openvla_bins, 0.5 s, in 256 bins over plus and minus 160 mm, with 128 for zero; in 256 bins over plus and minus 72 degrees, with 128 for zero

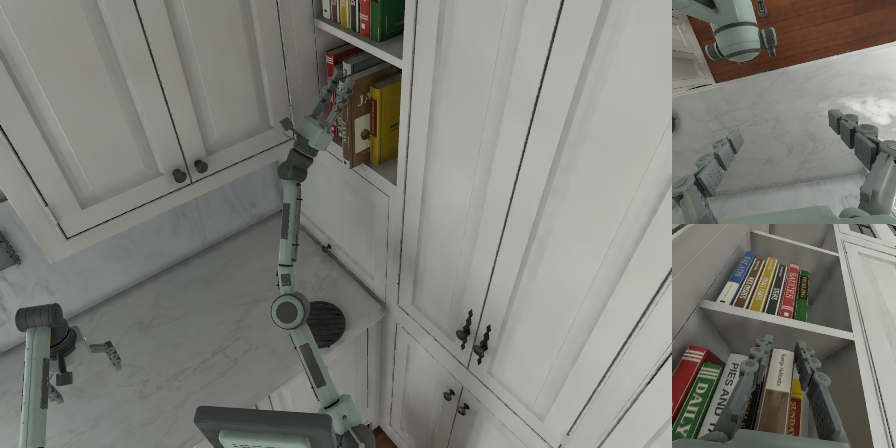R 14 -333 1168, 49 -83 -25, 60 53 -60, 33. L -548 354 1103, 5 73 69, -80 44 -41, 116. Camera 1331, -5 -72 -69

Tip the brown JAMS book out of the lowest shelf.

124 132 128 126 126 130 132 128 128 128 128 128 128 255
